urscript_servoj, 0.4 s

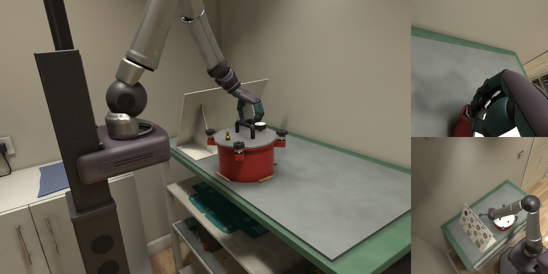R joints 18 30 35 116 99 -44 -65, 517 14 157, 0 0 -100, 77 -63 0, 27, tips 11 23 124, 21 63 125, 4 65 125, -13 60 121, -28 61 109. Torso joints 769. Base. Camera -138 -818 471, 45 83 -33, 86 -50 -8
servoj([0.3139, 0.5218, 0.6137, 2.0305, 1.7269, -0.7681, -1.1375])
rq_move(184)
set_thumb([0.011, 0.023, 0.124])
set_index([0.021, 0.063, 0.125])
set_middle([0.004, 0.065, 0.125])
set_ring([-0.013, 0.060, 0.121])
set_little([-0.028, 0.061, 0.109])
set_torso([0.769])
set_base([0.000, 0.000, 0.0000])

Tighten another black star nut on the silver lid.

servoj([0.1663, 0.6445, 0.5726, 1.8126, 2.0322, -1.1744, -0.8316])
rq_move(252)
set_thumb([0.022, 0.069, 0.104])
set_index([0.020, 0.038, 0.115])
set_middle([0.004, 0.049, 0.119])
set_ring([-0.013, 0.057, 0.121])
set_little([-0.028, 0.059, 0.109])
set_base([0.000, 0.000, -0.0002])
